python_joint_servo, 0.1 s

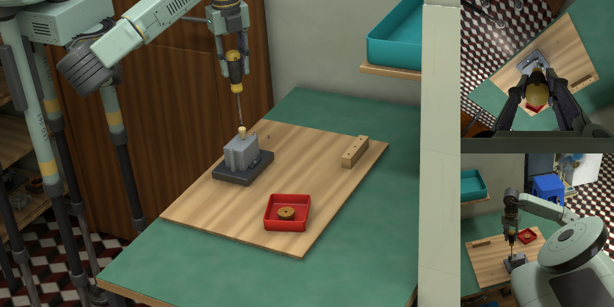R joints 54 110 -59 109 -59 110 -77, 609 38 266, 0 0 -100, 61 79 0, 31. Torso joints 611. Base. Camera 1503 -1283 1008, -49 70 -52, 85 52 -11
arm.servo_j([0.950, 1.926, -1.034, 1.897, -1.031, 1.919, -1.338])
arm.gripper.move(0.031)
torso.move(0.611)
base.move(0.000, 0.000, 0.000)

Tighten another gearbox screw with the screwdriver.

arm.servo_j([0.949, 1.919, -1.029, 1.898, -1.033, 1.926, -1.867])
arm.gripper.move(0.000)
